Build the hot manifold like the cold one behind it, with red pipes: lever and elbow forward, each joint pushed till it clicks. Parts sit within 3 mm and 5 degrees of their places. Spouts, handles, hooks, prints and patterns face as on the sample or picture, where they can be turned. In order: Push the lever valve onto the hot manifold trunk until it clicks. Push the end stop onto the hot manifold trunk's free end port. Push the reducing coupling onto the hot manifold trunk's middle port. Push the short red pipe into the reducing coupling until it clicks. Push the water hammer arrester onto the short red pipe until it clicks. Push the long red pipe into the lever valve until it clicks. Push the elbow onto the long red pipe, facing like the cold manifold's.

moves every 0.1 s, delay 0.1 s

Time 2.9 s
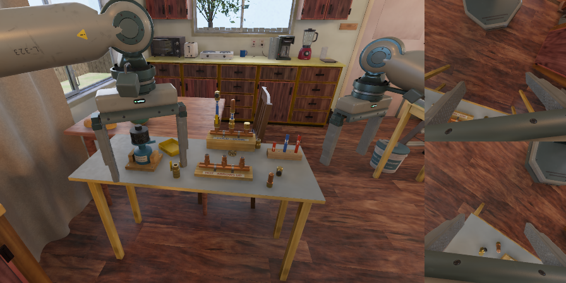C530 R592585375500600500407500464128e644549313 L468571342500600500407500464128e396516298 E478530

R460500497e484475517 L469499489
R444499497e477466523 L454500485
R432498496e469455527 L442500482
R426499495e463450529 L436500480
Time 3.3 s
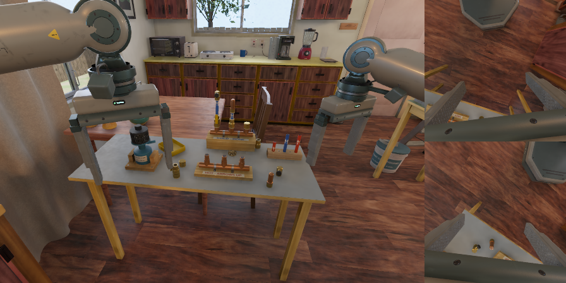C530 R577585374501600500407501464128e639540318 L456571339500600500407500464128e386517292 E478530

R424499495e457448530 L434500479
R424500494e453455532 L434499478
R424500495e449462534 L434499478
R423500495e444467535 L434499478
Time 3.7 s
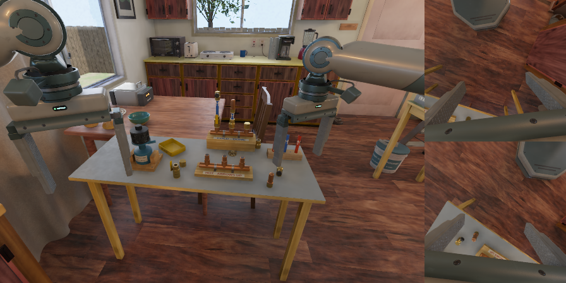C530 R551585373501600500407501464128e626526328 L432571332501600500407501464128e370521281 E478530

R424500496e441471535 L434500478
R427500495e441475532 L434500478
R439500496 L433500478e466505452
R453500496 L434499479e470502451
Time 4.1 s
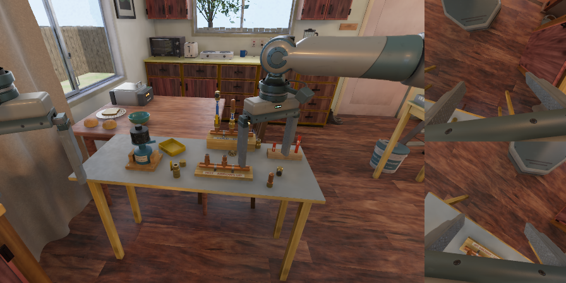C530 R531585372501600500407501464128e610517337 L414572327501600500407501464128e358524266 E478530

R472500498 L436498479
R487500498 L440498480
L450499483
L462500488
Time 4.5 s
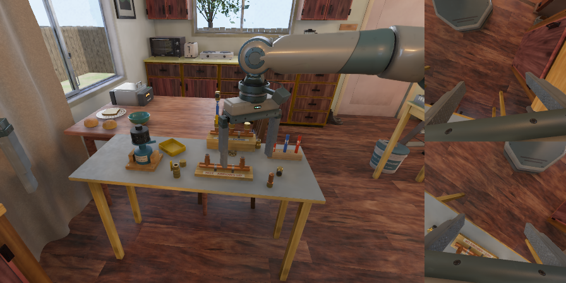C530 R524585372501600500407500464128e604515340 L393571320501600500407501464128e350526252 E478530

R501500500 L478500492
hold
hold
hold
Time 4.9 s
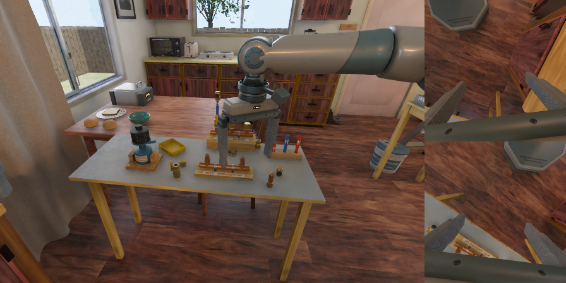C530 R524585372500600500407500464128e604515340 L389571319500600500407500464128e348528249 E478530

hold
hold
hold
R503499498 L503498499
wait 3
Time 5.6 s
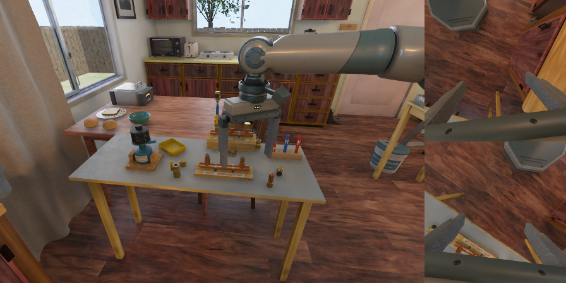C530 R524585372500600500407500464128e604515339 L389571319500600500407500464128e348527249 E478530

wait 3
R502499499
R504499500
R506498500501500500500
R508497500
R510496500502500500500e502496497
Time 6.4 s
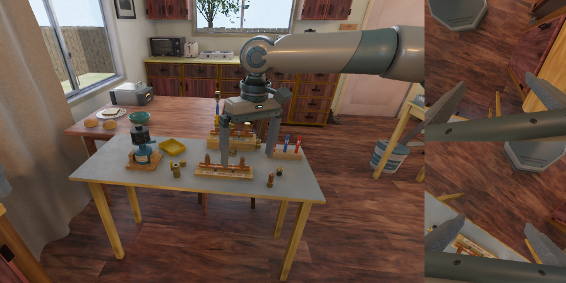C530 R525584372500600500407500464128e605515339 L389571319500600500407500464128e348527249 E478530

R512494500e503495495
R514493500502500500500e505493493
R516492500502500500500e506493492
R518492499502500500500e508493491
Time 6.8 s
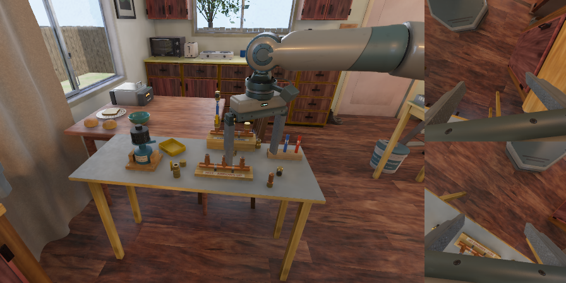C530 R529582372500600503407501464128e608513336 L389571319500600500407500464128e348527249 E478530

R520491499503499500500e510494490
R522490499503499500500e511493488
R524490499503499500500e512493487
R525489498503500500500e513493485
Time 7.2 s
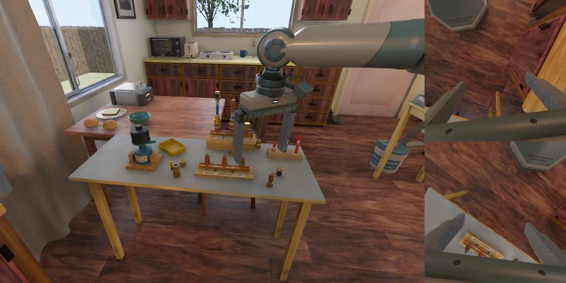C530 R536579372500600506407502463128e613512332 L389571319500600500407500464128e348528249 E478530

R526489497503499500500e515494484
R528489496503499500500e516494483
R529490495503499500500e517494481
R530490494503499501500e518496480
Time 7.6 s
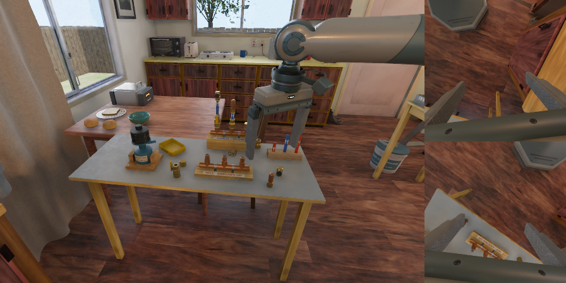C530 R544576371500600509407503462128e620510325 L389571319500600500407500464128e348528249 E478530

R530491493503499501500e519498479
R530491492503499501500e520499478
R530492491503499502500e520501478
R529494490503498502500e521502477
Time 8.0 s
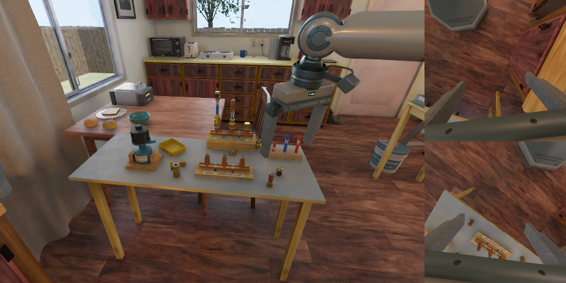C530 R551574369498599512408503461128e627511317 L389571319500600500407500464128e348527249 E478530

R529495489502497503500e521505477
R528497488502497503500e521506477
R526498486502496503500e521509478
R524500485502496503500e521511478
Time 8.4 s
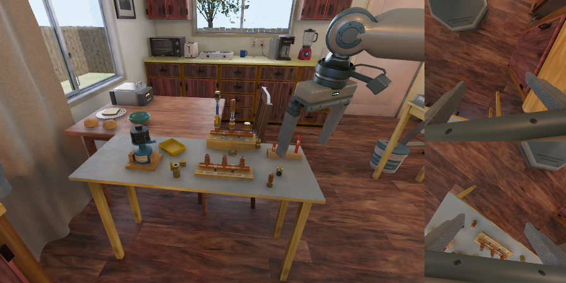C530 R560572366494599515409501459128e636514309 L389571319500600500407500464128e348528249 E478530

R522501485503495504500e520513479
R520503484502495504500e520516480
R517504484502494505500e519517481
R514507483502493505500e517519483
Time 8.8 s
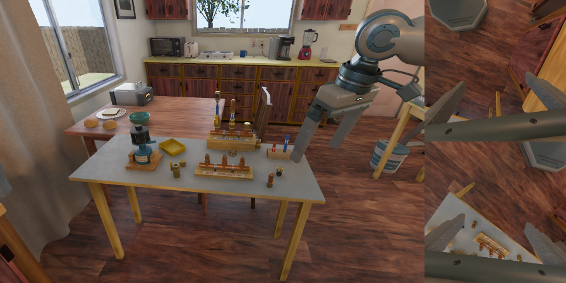C530 R565573361489598517411498454128e643521302 L389571319500600500407500464128e348528249 E478530

R510508484502492505500e516519484
R507509483502491506500e515522486
R503509483502490506500e513523489
R500510484502490506500e512525492
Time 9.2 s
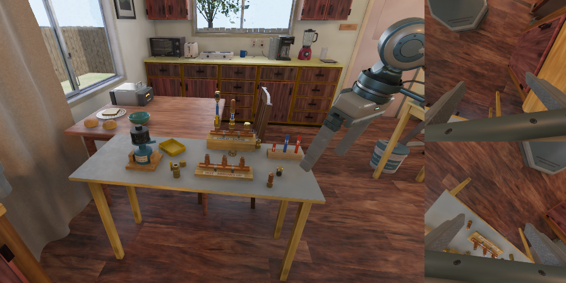C530 R567576356480596518417494444128e649530296 L389571319500600500407500464128e348528249 E478530

R500512487502492507500e510526493
R502514493500497508500e508531498
R504517500497502509500e506533502
R504519505495506509500e503534507
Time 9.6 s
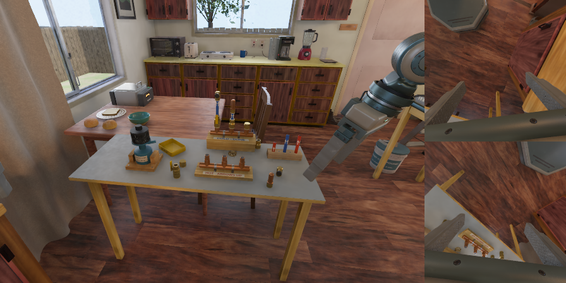C530 R567580354472594517420486442128e653542295 L389571319500600500407500464128e348528249 E478530

R502521508493508509500e501533510
R499522509493508508500e498533514
R496522508492507507500e495536518
R492521507492505507500e492541523
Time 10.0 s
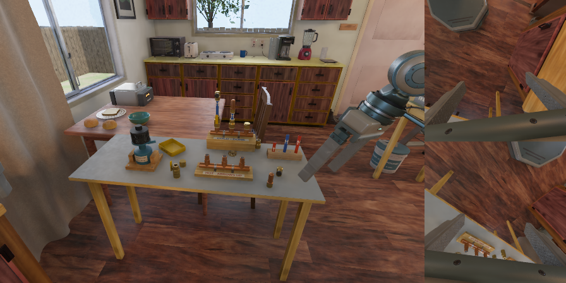C530 R566586358465593512417475450128e653551298 L389571319500600500407500464128e348528249 E478530

R487520506492504506500e488543529 Le500501501
R483519506492504506500e486541532
R479517506491503505500e482539536
R474515506491502504500e477537541
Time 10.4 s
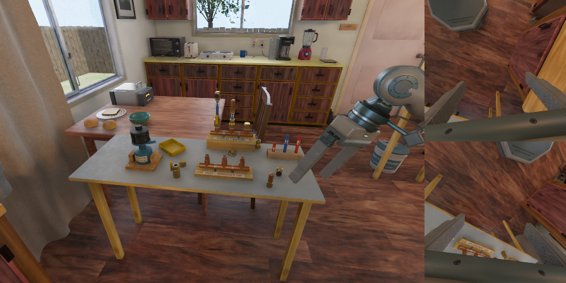C530 R560592360459591505417465456128e651560304 L389571319500600500407500464128e348527249 E478530

R473513507492501502500e474529542
R472511507493500501500e474522540
R472509506494500500500e471516540
R471506505494499499500e470511540
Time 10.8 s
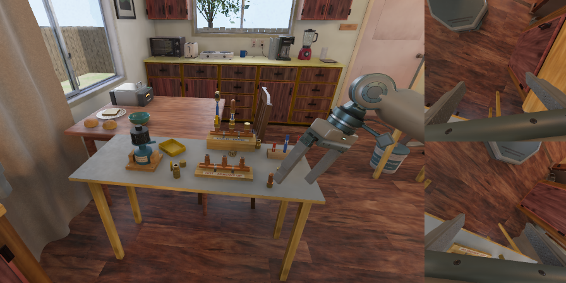C530 R552595362458591499417461459128e644567315 L389571319500600500407500464128e348527249 E478530

R471504505495499498500e471506538
R471503505495499497500e469501538
R473501505496499496500e468497537
R474499505497499495500e467493536
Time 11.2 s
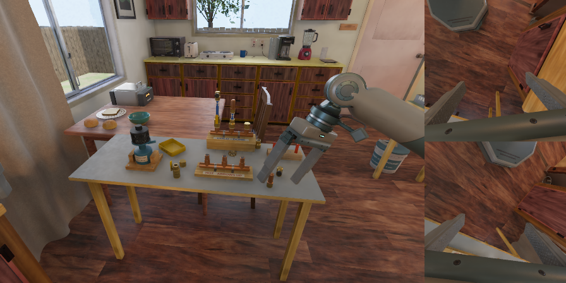C530 R543596364461592493417461460128e636568325 L389571319500600500407500464128e348527249 E478530

R475498505498499494500e469490533
R477497504498499493500e470488531
R478496504499499493500e470485529
R480495504500499493500e469482528
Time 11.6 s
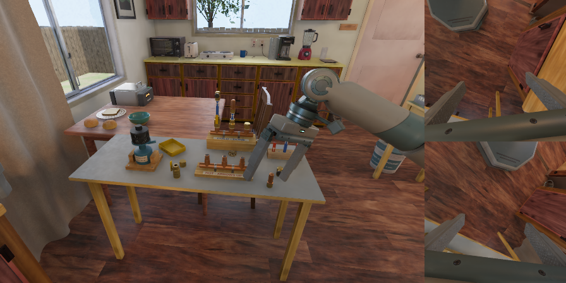C530 R535595365468594490415466460128e628564334 L389571319500600500407500464128e348527249 E478530

R482494505500499492500e471480525 Le500502503
R484493505501500492500e472478522
R486493504501500492500e473477520
R488492504502501492500e474478518
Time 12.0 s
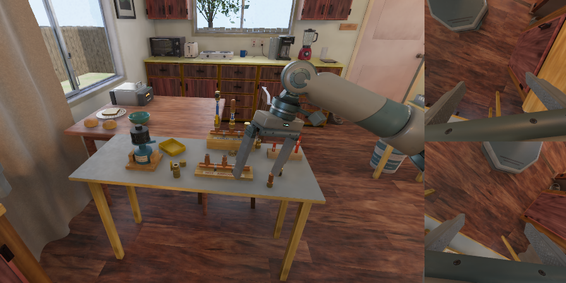C530 R530593367476597490412474460128e620558341 L389571319500600500407500464128e348527249 E478530

R489492504502501492500e475476516
R491491505503501492500e477477514
R493491505503501492500e476476513
R494491505503501492500e479478511
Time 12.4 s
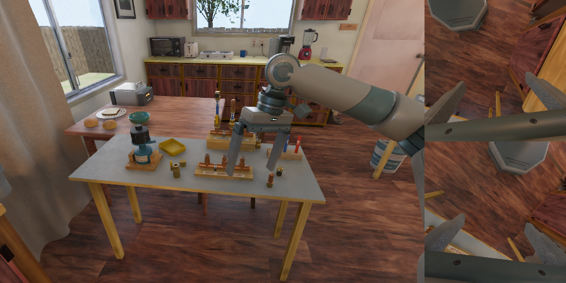C530 R526591369486599493410484460128e614550345 L389571319500600500407500464128e348527249 E478530

R496491504503502493500e479480510
R497492504503502494500e481480508
R498492504503502494500e482481507
R498492503503502494500e484482506
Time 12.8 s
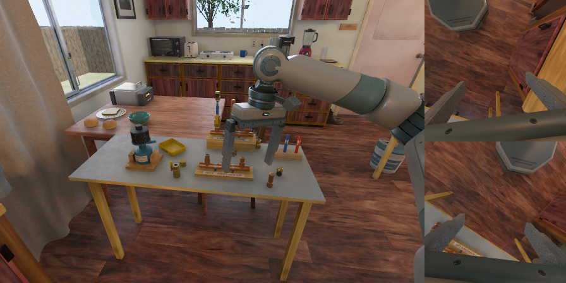C530 R525588370492600496408491462128e609544347 L389571319500600500407500464128e348527249 E478530

R499492503502501495500e483483506
R500493503502501495500e486486505
R500494503502501496500e487487504
R500495502502501497500e488490504
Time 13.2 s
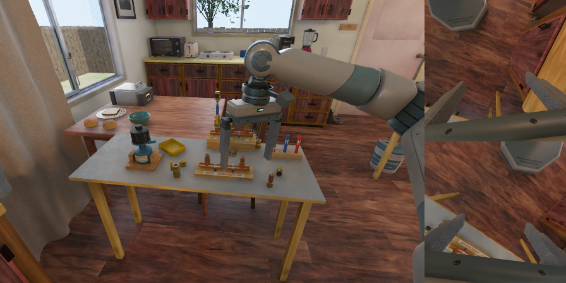C530 R524586371497600498407497462128e606539348 L389571319500600500407500464128e348527249 E478530

R501496501502501498500e491493503
R501497501501501498500e492494503
R501498500501501499500
hold
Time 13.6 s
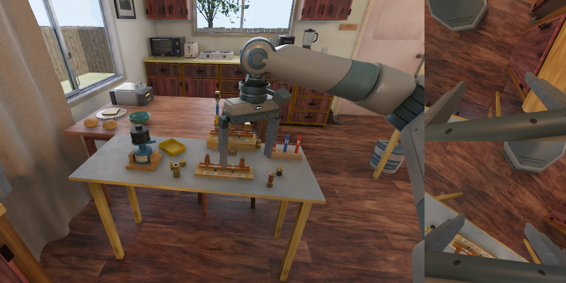C530 R524585372500600500407500464128e605537348 L389571319500600500407500464128e348527249 E478530

hold
hold
B501500499
B505499496
B512498492
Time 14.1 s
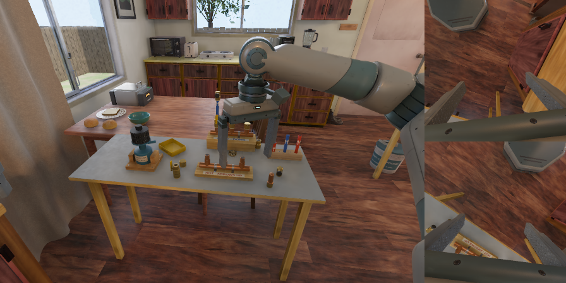C530 R524585372500600500407500464128e604536348 L389571319500600500407500464128e348528249 E478530

B520496486
B527495481
B535493478
B542491474
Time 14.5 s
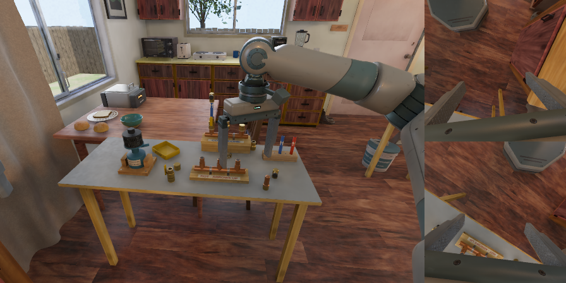C530 R525585372500600500407500464128e608537347 L390572319501600500407500464128e351527249 E478530

B547490469
B549489463
B551489460
R500499499 B553488457
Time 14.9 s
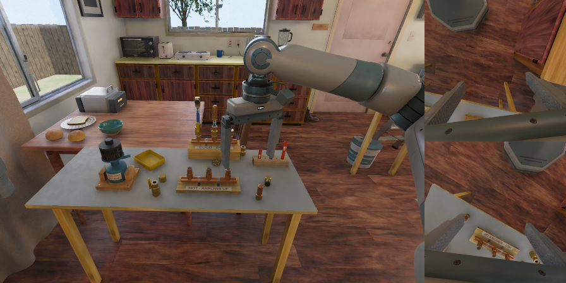C530 R525585372499600500407499464128e605537347 L390570319499600500407500464128e347527249 E478530

B556488456
B559488457
B561488457
B560488457
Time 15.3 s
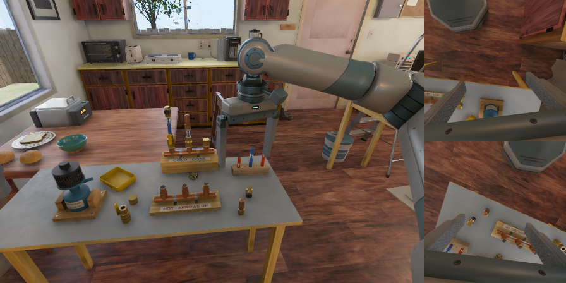C530 R523585373500600500407500464128e603536349 L388572320501600500407500464128e347528249 E478530

B558487457
B555487459
B552488462
B548490465
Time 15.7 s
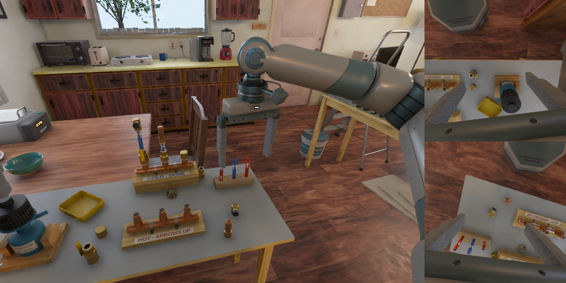C530 R523585372500600500407500464128e603536348 L388571319500600500407500464128e346528249 E478530

B543492468
B538493472
B531494477
B525495482
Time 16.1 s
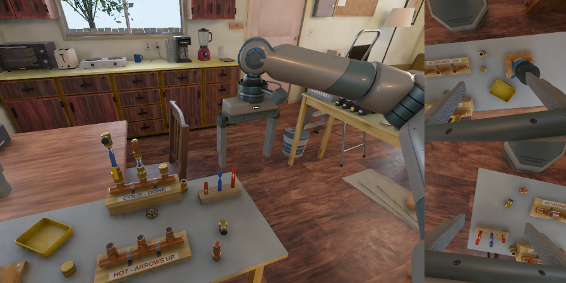C530 R523585372500600500407500464128e603536348 L388571319500600500407500464128e347528249 E478530

B517497487
B510498492
hold
hold
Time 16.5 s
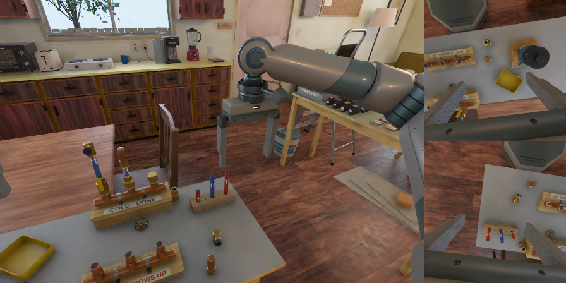C530 R523585372500600500407500464128e603536348 L388571319500600500407500464128e347528249 E478530

hold
hold
hold
hold
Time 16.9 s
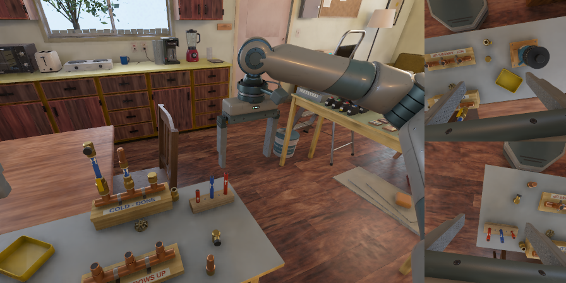C530 R523585373500600500407500464128e603536349 L388571320500600500407500464128e347528250 E478530

hold
hold
E501500
E514509
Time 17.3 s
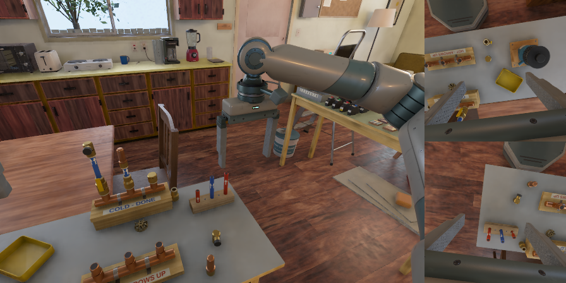C530 R523585372500600500407500464128e603536349 L388571320500600500407500464128e347528249 E478530

E540525
E568542
E582550
E573545
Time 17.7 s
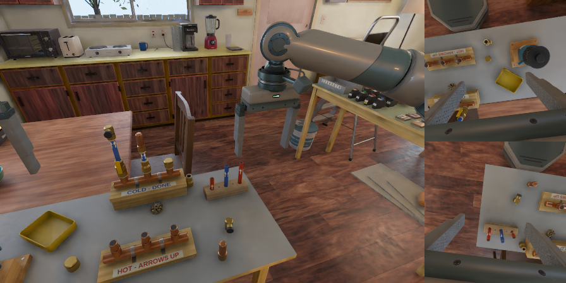C536 R546583367500600500402500480128e621534331 L404569337500600500402500480128e352526275 E488536

hold
hold
hold
hold
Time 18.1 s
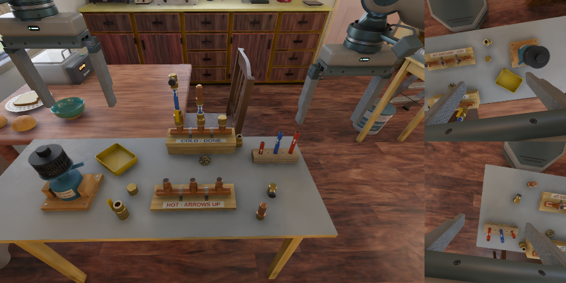C543 R573581356500600500400500500128e638532304 L428567355500600500400500500128e364524305 E500543

hold
hold
hold
L501507494500497500460
L503517489500492500460
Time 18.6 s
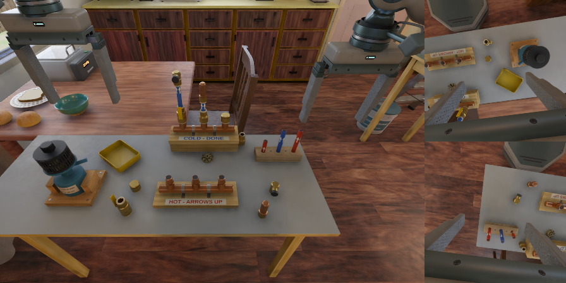C544 R573581355500600500400500501128e638532304 L428567356500600500400500500108e364524306 E500543

L505535482500482500460
L506550477500473500460
L507561474500464500460e487522494
L507566473500458500489e488524495
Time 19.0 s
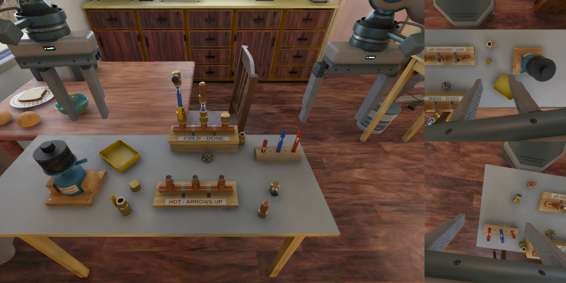C544 R573581355500600500400500501128e639532304 L430583349500600500404500471044e361529304 E500543

L507566474500455499500e490521495
L507566475500454499500
L507566475500453499500
L507567475500453500500
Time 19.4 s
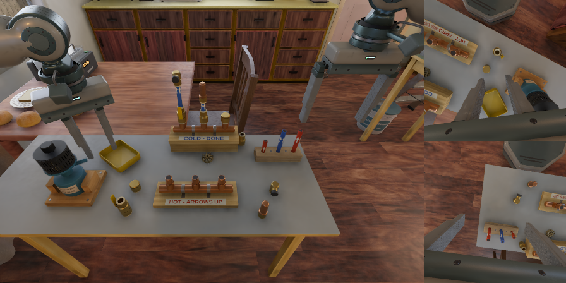C544 R573581356500600500400500501128e638532304 L432601343500600500425500434044e357536303 E500543

L508567473500455500500
L508566473500459500500
L507555476500468499500e499525503
L505542481500478499500
